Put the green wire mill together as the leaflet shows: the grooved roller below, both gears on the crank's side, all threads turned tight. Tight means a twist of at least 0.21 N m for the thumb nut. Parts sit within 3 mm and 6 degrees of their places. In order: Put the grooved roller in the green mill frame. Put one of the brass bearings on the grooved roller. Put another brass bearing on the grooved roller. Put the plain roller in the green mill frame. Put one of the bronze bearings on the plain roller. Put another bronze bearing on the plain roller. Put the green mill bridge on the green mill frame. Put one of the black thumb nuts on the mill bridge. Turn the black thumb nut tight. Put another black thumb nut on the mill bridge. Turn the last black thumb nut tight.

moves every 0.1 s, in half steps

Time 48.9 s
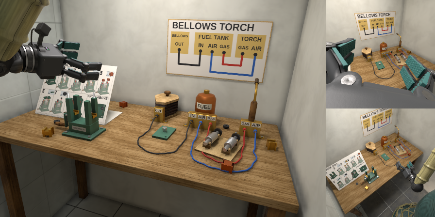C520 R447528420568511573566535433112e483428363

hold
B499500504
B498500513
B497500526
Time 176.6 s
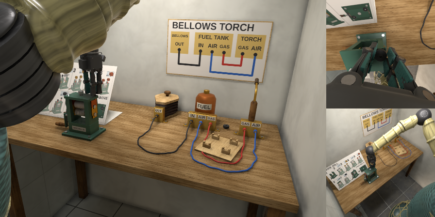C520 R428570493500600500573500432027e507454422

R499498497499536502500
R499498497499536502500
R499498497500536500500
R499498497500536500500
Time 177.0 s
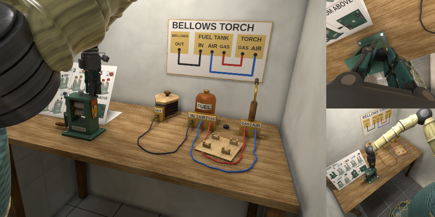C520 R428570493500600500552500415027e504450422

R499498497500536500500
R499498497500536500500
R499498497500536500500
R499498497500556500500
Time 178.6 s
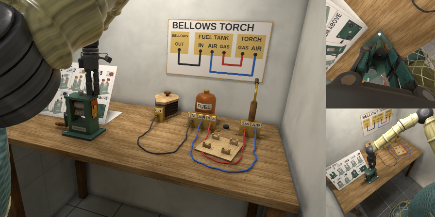C520 R428569492500600500533500406034e502448421

R500500500501390498500
R500500500500410500500
R500500500500440500500
R500500500500460500500
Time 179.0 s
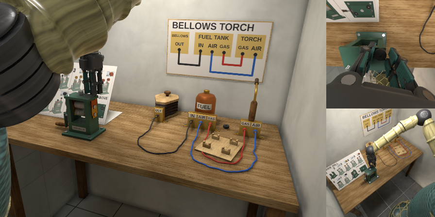C520 R428569492500600500584500446034e509456422

R498500499500464500500
R498500499500464500500
R500502500500466500500
R500500500500466500500
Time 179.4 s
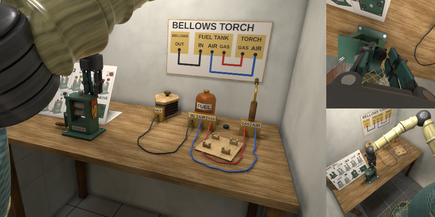C520 R428569492500600500596500470034e511459423

R498498499500466500500
R498498499500466500500
R500500500500466500500
R500502500500466500500
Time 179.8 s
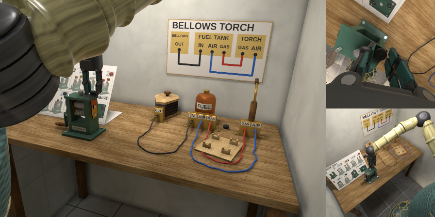C520 R428569492500600500600500496034e513461423

R500500500500464500500
R497500501500458500500
R498500499500434500500
R500500500500408500500
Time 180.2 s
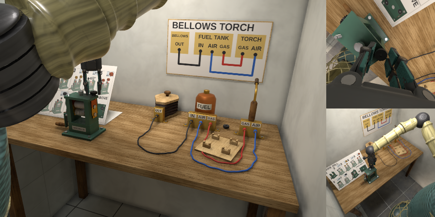C520 R428569492500600500594500533034e515465423

R500500500500398500500
R500500500500396500500
R498500499501394498500
R500500500501394498500
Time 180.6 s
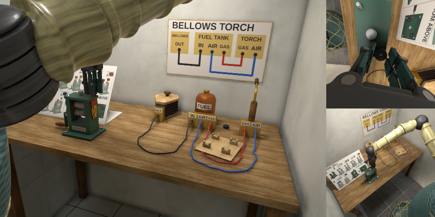C520 R428569492500600500543500590034e519472424

R500502500500396500500
R500500500500396500500
R500500500500396500500e512532503
R498500499500394500500
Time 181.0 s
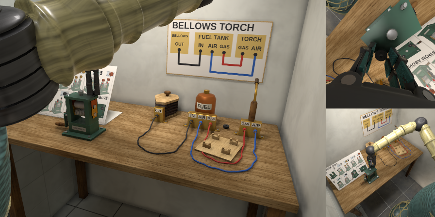C520 R428569492500600500466500594034e522478424

R498500499500396500500
R500500500501398498500
R500500500501400498500
R498500499498400499500
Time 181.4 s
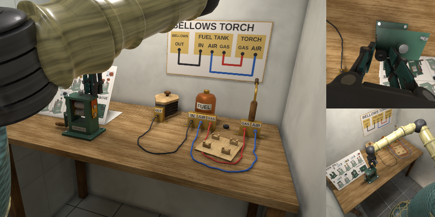C520 R428569492500600501409500543034e524483425

R500500500498400499500
R500500500500400500500e509524501
R498500499500404500500
R498500499500420500500
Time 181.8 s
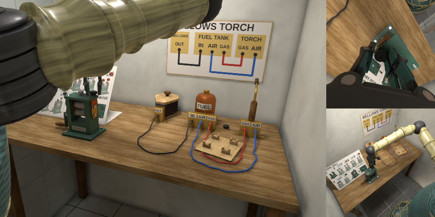C520 R428569492500600500405500469034e525487425

R499498502500440500500
R500500500500452500500
R498500499500460500500
R498500499500476500500
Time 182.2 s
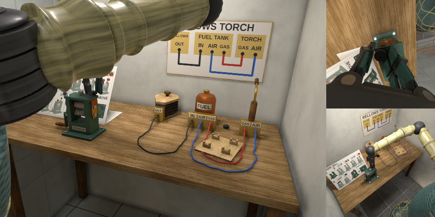C520 R428569492500600500424500435034e525489425

hold
hold
R500500500
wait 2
R502502501
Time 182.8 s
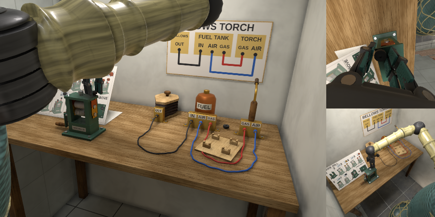C520 R428569492500600500426500432034e525489425

hold
R500500500
hold
hold
R498500499500524500485
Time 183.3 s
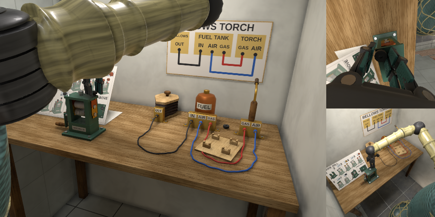C520 R428570492500600500426500433034e525489425

R500500500500550500500
R500500500500572500500e498492499
R500500500500590500500
R502500501500600500500
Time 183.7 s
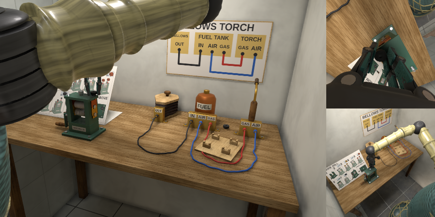C520 R428570492500600500403500478027e525487425

R502500501500602500500
R502500501500602500500
R502500501500600500500e497484498
R502500501500600500500
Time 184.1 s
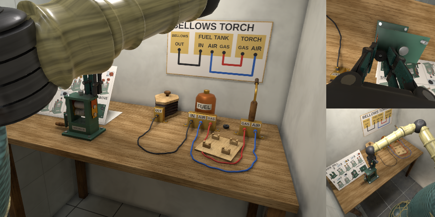C520 R428570492500600500414500551027e523483425

R503500499500602500500
R503500499500602500500
R503500499500604500500
R503500499500604500500
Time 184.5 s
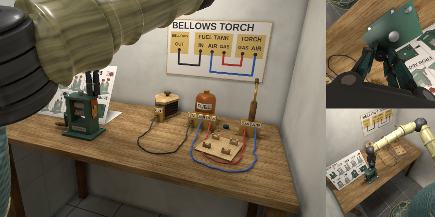C520 R427570493500600500474500597027e521478424

R503498499500606500500
R503498499500606500500
R503498499500606500500e489476498
R503498499498606499500
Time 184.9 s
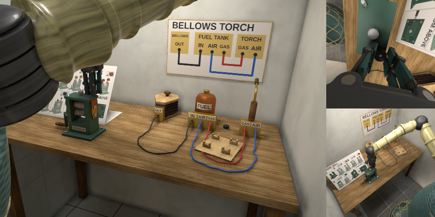C520 R428570493500600500551500586027e519472424

R503498499500606500500
R503498499500606500500
R501498498500606500500
R501498498499604502500
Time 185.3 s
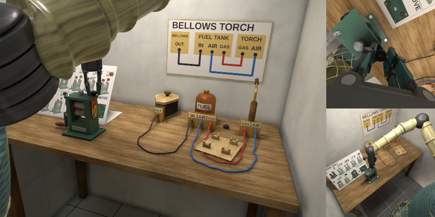C520 R428570493500600501594500533027e515465424

R501498498499606502500
R501498498500606500500
R501498498500588500500
R501498498500558500500
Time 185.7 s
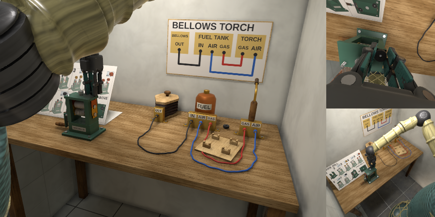C520 R428570493500600500587500451027e510458423

R501498498500540500500
R501498498500536500500
R501498498500536500500
R501498498500536500500
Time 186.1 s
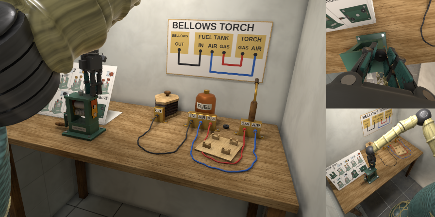C520 R428570493500600500569500428027e507455423

R501498498500534500500
R501498498499534502500
R501498498499536502500
R501498498500536500500
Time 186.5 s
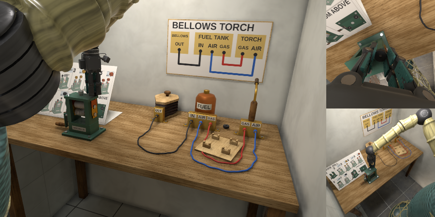C520 R428570493499600500547500412027e505452422

R498498499500536500500
R498498499500536500500
R500498500500546500500
R500498500500576500500
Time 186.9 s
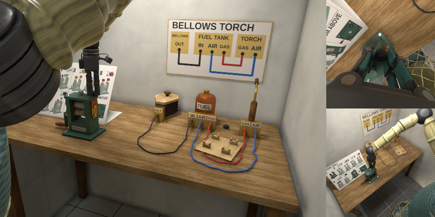C520 R428570493499600500518500402027e502448422

R500498500500590500500
R500498500498576499500
R500498500498556499500
R500498500500546500500
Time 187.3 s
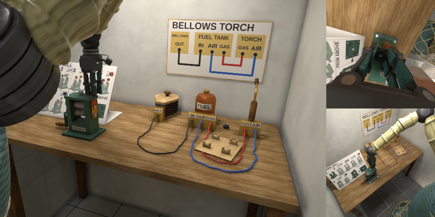C520 R428570493500600500463500407027e494441421

R500498500500528500510
R500498500500488500507
R500498500500448500500
R501500498500416500500
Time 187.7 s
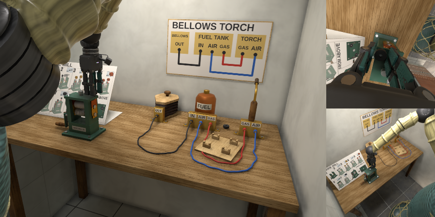C520 R428570492500600500468500405034e495442421

R500500500500396500500
R500500500501390498500
R500500500501402498500
R498500499500430500500
